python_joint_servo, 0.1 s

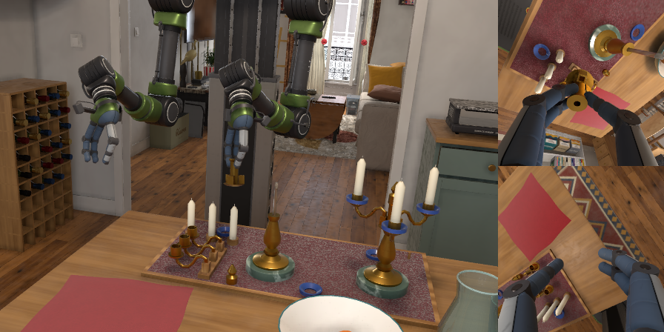R joints 13 3 118 40 -86 114, 542 -251 254, 34 -2 -94, -52 -83 -17, 51, tips 0 -35 145, 12 33 146, -12 33 146. L joints -27 1 124 -36 -87 -132, 484 97 262, 22 -2 -97, 85 50 18, 8, tips 0 11 144, 12 -12 146, -12 -16 146. Torso joints 679. Base. Camera 1687 325 632, -94 -15 -30, -18 98 6
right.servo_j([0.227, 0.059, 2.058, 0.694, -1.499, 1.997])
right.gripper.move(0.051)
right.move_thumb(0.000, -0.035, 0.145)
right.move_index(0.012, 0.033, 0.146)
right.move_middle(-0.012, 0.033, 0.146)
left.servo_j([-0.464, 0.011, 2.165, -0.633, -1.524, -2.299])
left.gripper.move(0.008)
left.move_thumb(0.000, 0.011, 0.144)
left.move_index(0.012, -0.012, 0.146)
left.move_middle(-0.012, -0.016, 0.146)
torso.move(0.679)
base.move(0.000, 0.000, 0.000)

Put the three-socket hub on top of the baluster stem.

left.servo_j([-0.345, 0.198, 2.058, -0.707, -1.693, -2.289])
left.gripper.move(0.000)
left.move_thumb(0.000, -0.006, 0.136)
left.move_index(0.012, 0.003, 0.140)
left.move_middle(-0.012, 0.001, 0.139)
